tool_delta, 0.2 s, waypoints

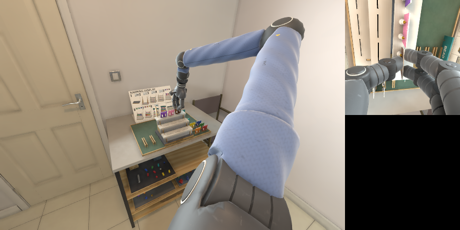R 38 429 895, -10 98 19, -46 -22 86, 0, tips 0 -8 175, 15 9 177, -15 9 177. Base. Head -62 28. Camera 654, 0 48 88, 100 0 0

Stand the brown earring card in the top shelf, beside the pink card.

R500501500500500500501t500525486i500480490m500479490 B500500500 E500500
